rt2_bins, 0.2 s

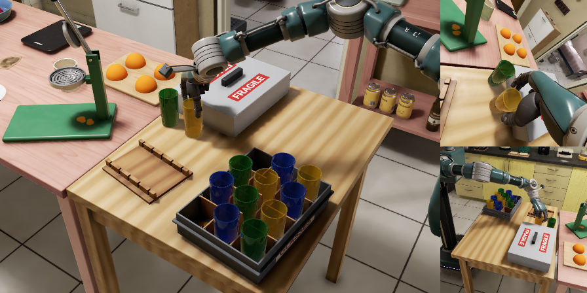R 730 -169 97, 0 0 -100, 77 -64 0, 66, tips 15 6 124, 24 87 126, 6 87 125, -10 41 66, -21 39 60. Camera 130 726 832, 39 -67 -63, -87 -50 0

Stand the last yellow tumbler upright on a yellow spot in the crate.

0 128 128 127 128 128 128 83 128 129 128 128 127 128 128 127 128 128 128 128 128 128 128
